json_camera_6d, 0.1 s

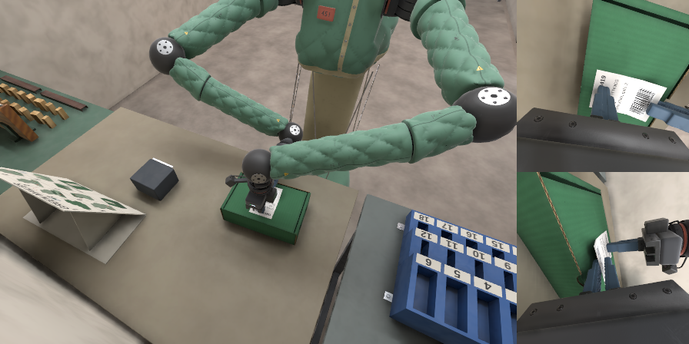R 45 48 847, -35 89 -31, -15 -38 -91, 8. L 9 117 799, 3 63 77, 37 -73 58, 0. Base. Camera 781, -3 -63 -77
{"right": {"position": [0.045, 0.048, 0.847], "rotation": [0.926, 0.270, -0.264, -0.151, -0.377, -0.914], "gripper": 0.008}, "left": {"position": [0.009, 0.117, 0.799], "rotation": [-0.927, -0.269, 0.260, 0.373, -0.726, 0.578], "gripper": 0.000}, "base": [0.000, 0.000, 0.000]}

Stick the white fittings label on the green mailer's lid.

{"right": {"position": [0.045, 0.047, 0.847], "rotation": [0.926, 0.268, -0.267, -0.155, -0.376, -0.914], "gripper": 0.016}, "left": {"position": [0.009, 0.120, 0.801], "rotation": [-0.927, -0.269, 0.260, 0.372, -0.726, 0.578], "gripper": 0.000}, "base": [0.000, 0.000, 0.000]}
